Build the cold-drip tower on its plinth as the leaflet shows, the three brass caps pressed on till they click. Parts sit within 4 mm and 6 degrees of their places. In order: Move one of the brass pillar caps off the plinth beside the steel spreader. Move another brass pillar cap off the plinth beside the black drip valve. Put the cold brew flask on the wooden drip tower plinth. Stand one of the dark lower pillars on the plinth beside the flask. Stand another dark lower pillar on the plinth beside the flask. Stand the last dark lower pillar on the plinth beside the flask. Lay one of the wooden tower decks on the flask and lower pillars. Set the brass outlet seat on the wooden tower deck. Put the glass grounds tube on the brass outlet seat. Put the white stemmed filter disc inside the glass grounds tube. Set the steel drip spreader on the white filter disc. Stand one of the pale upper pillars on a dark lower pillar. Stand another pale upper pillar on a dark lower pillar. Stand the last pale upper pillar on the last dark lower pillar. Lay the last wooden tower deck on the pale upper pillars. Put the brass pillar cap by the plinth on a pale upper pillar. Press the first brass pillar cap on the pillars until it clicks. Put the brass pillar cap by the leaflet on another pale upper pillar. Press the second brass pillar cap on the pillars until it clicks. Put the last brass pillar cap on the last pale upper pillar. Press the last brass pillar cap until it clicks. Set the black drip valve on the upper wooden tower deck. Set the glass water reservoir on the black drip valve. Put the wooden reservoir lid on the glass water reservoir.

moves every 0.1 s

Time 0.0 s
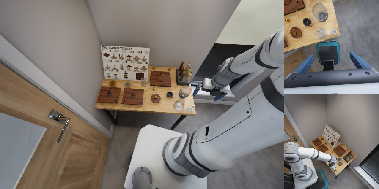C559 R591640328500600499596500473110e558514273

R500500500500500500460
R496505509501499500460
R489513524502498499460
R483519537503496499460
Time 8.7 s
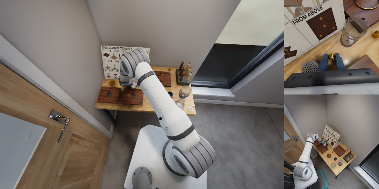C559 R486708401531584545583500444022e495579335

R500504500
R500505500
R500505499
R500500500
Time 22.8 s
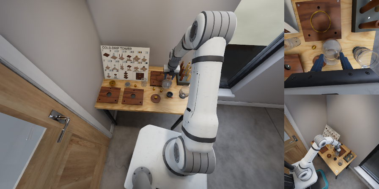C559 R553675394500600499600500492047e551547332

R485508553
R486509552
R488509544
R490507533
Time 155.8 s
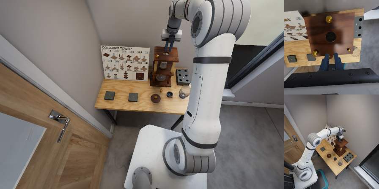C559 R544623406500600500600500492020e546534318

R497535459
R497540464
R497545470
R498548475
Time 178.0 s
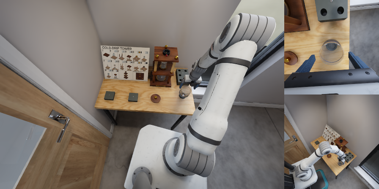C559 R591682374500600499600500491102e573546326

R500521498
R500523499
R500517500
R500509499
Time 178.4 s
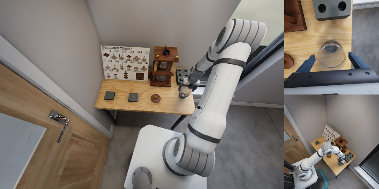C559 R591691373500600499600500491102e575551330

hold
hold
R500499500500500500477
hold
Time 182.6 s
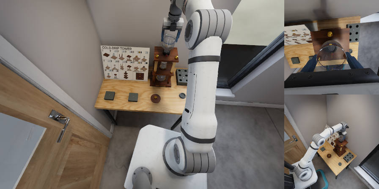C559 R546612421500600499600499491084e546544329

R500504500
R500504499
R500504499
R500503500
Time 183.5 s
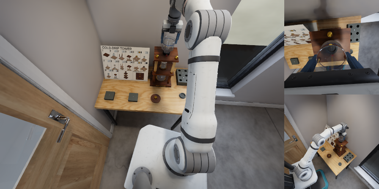C559 R546615421500600499600499491084e546544329

hold
hold
hold
hold
hold
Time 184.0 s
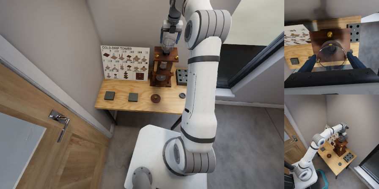C559 R546615421500600499600499491094e546545330

R499484499
R499471495
R495473479
R490484464500500500460
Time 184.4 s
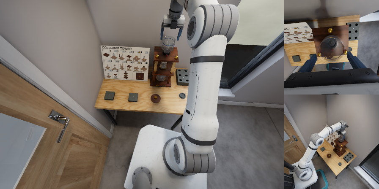C559 R545606415500600499600499491094e546540325

R487500455500500500460
R487515454500500500460
R488527458500500500460
R489534462500500500460
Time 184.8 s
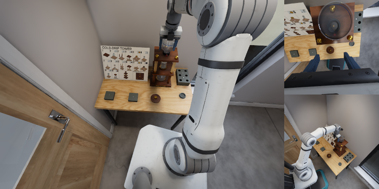C559 R539614397501600500600499491069e544528309

R491540467500500500468
R492543471
R492545474
R493547476
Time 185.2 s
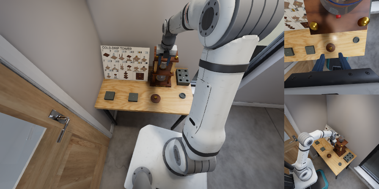C559 R536633384501600500600499491041e543525305

R494548479
R495549481
R495549482
R495549483
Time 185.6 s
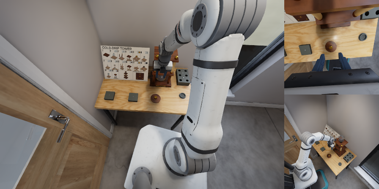C559 R533654376501600499600499491041e541528310

R496550485
R496551487
R496551488500500501500
R496551488
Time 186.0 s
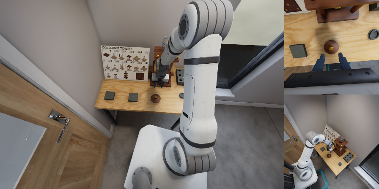C559 R532677370500600499600500491041e538537321

R497551489
R497550491
R498544493
R499535495
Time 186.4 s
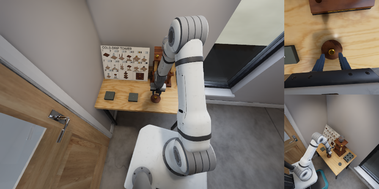C559 R531697366500600499600500491041e536550333

R499520497
hold
hold
hold
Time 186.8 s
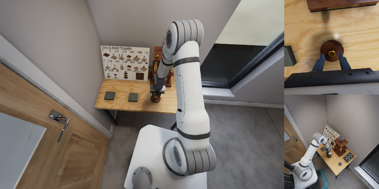C559 R530701366500600499600500491041e535554336

R501509500
R502517500
R501518500
R500513500
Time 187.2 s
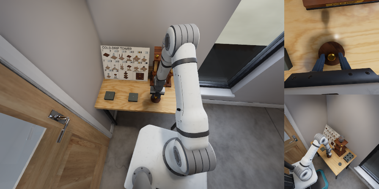C559 R531707365500600499600500491041e535558339

R500507499
hold
hold
R500500500500500500478
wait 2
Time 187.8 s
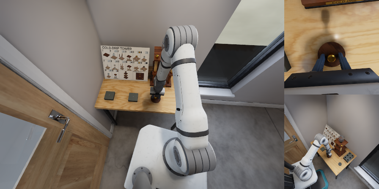C559 R531708366500600499600500491041e535560340

hold
hold
hold
hold
hold
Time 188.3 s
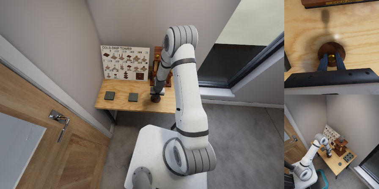C559 R531708366500600499600500491023e535560340

R500483500
R501464501
R502450503
R503446505
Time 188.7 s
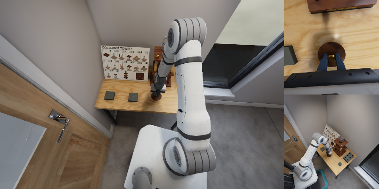C559 R531695366500600500600500491023e536549333

R504444509
R504444509
R505444511
R505445513
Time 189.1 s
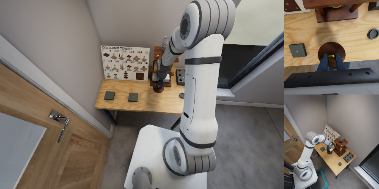C559 R533671370500600500600500491023e539535319

R506445513
R507445514
R507446515
R506447515
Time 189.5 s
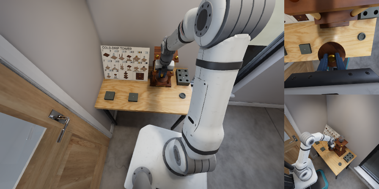C559 R536647377500600499600500491023e542526307

R507447516
R508446517
R508446518
R507448519
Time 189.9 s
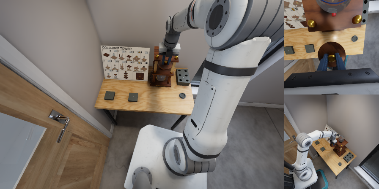C559 R539623384500600499600500491023e544523301

R507449522
R508451525
R509459534
R508470542
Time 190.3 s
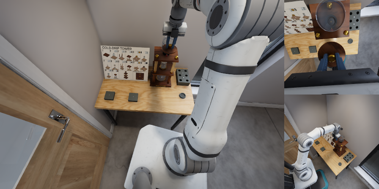C559 R542602396500600499600500491023e545525305

R507489550
R507504553
R506511546
R505511535
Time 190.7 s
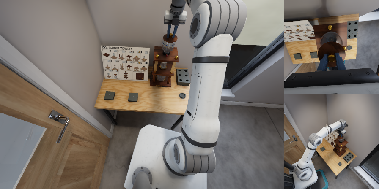C559 R545601416500600499600500491023e546539323

R502506518
hold
R500500500
hold
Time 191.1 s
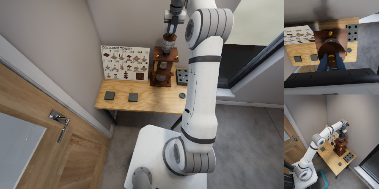C559 R546603421500600499600500491023e547543329

hold
R500502500
R500504499
R500505500
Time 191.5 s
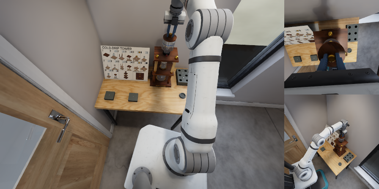C559 R546604421500600499600500491023e547544329

R500505500
R500505500
R500505500
hold
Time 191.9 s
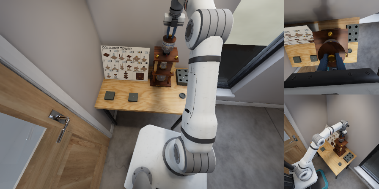C559 R546607422500600499600500491023e547544329

hold
R500501499500500500511
hold
hold
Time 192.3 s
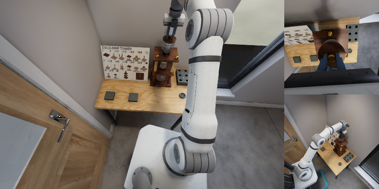C559 R546607421500600499600500491028e547543329

hold
hold
hold
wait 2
R500484499
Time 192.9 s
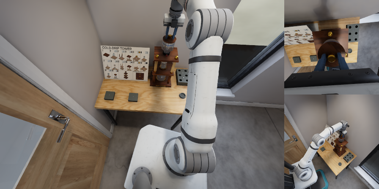C559 R546606421500600499600500491034e547544328

R500471495500500500536
R500472480
R500482466
R500489456
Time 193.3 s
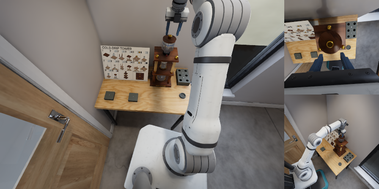C559 R546596411500600500600500491057e547536321

R500495452
R500498457
R500498465
R500499481
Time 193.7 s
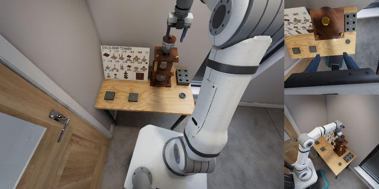C559 R546595394500600500600500491070e547524303

R500500494
hold
hold
hold
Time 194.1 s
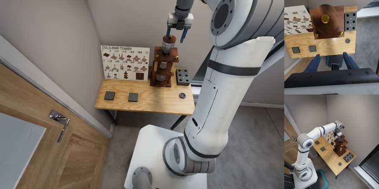C559 R546595394500600499600500491070e547523302

hold
hold
hold
hold
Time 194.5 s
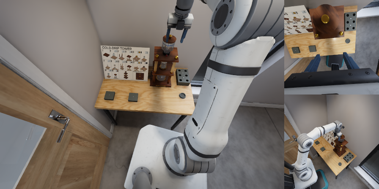C559 R546595394500600499600500491070e547523302

hold
hold
hold
hold
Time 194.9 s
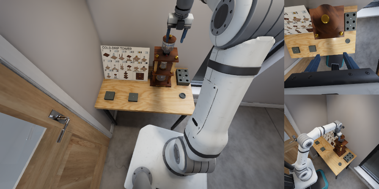C559 R546595394500600499600500491070e547523302

done
